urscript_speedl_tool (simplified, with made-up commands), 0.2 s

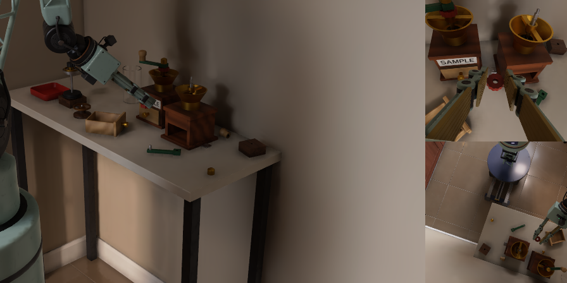R -178 644 1749, 64 66 39, 51 1 -86, 35. Camera 778, 2 41 91, 100 -5 0

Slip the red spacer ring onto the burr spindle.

speedl(in_tool([0.145, -0.006, -0.175, 0.23, 0.02, -0.15]), a=5)
rq_move(222)
